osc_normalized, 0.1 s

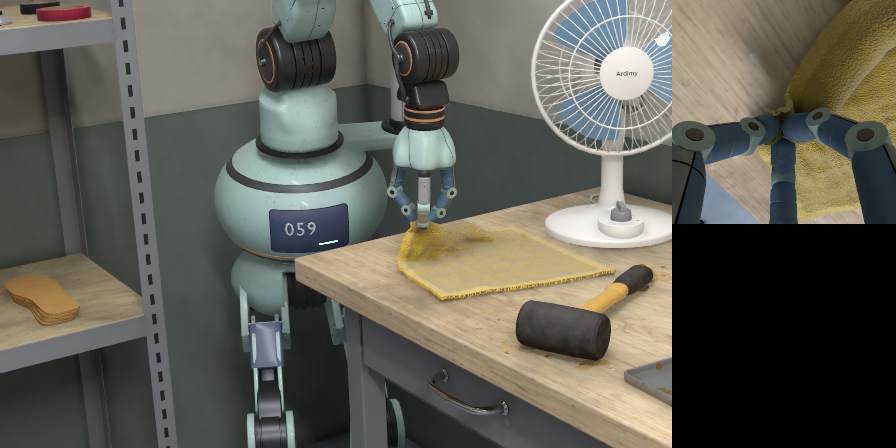R 418 138 866, -9 -3 -100, 64 76 -8, 4, tips 0 -12 143, 9 3 142, -8 4 142. Camera 1977 -165 1337, -95 11 -28, 12 99 -5

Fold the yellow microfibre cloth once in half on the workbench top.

[0.057, -0.001, 0.024, -0.015, 0.024, -0.090, 0.69, 0.000, 0.000, 0.000, 0.000, 0.000, 0.000, 0.000, 0.000, 0.000]
